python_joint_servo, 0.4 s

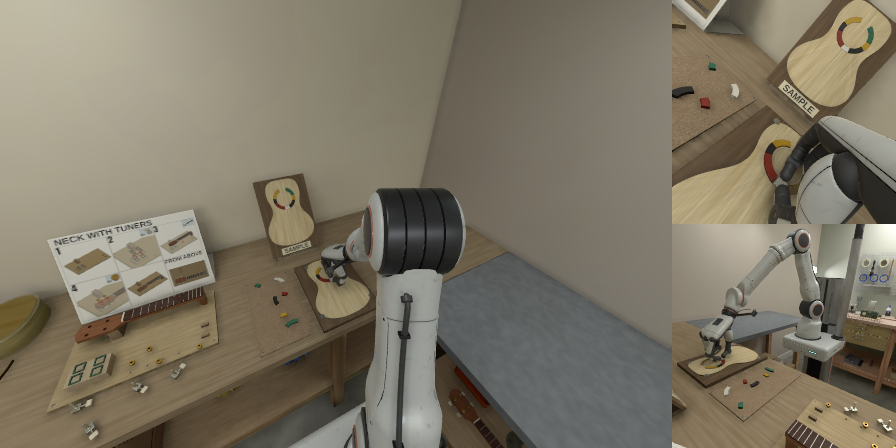R joints 24 16 122 56 26 -95, 587 -138 19, -1 0 -100, 99 17 -1, 0, tips 24 51 155, 26 79 156, 9 64 89, -14 61 80, -31 59 72. Torso joints 522. Base. Camera 21 118 726, 74 -35 -58, -43 -90 0
arm.servo_j([0.425, 0.286, 2.122, 0.973, 0.448, -1.665])
arm.gripper.move(0.000)
arm.move_thumb(0.024, 0.051, 0.155)
arm.move_index(0.026, 0.079, 0.156)
arm.move_middle(0.009, 0.064, 0.089)
arm.move_ring(-0.014, 0.061, 0.080)
arm.move_little(-0.031, 0.059, 0.072)
torso.move(0.522)
base.move(0.000, 0.000, 0.000)

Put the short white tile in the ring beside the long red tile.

arm.servo_j([0.428, 0.284, 2.124, 0.969, 0.451, -1.664])
arm.gripper.move(0.003)
arm.move_thumb(0.023, 0.048, 0.155)
arm.move_index(0.026, 0.082, 0.157)
arm.move_ring(-0.015, 0.060, 0.080)
arm.move_little(-0.030, 0.059, 0.073)
